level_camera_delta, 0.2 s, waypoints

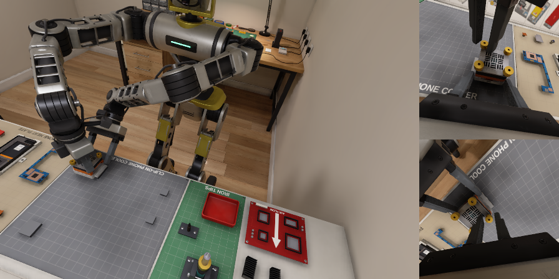R -298 504 357, 0 100 0, 74 0 -68, 25. L -306 548 422, -21 61 -76, -96 0 27, 66. Base. Camera 571, 9 70 71, 99 -13 0

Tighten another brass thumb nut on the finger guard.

R500500500500443500500 L500500500500500500484 B500500500
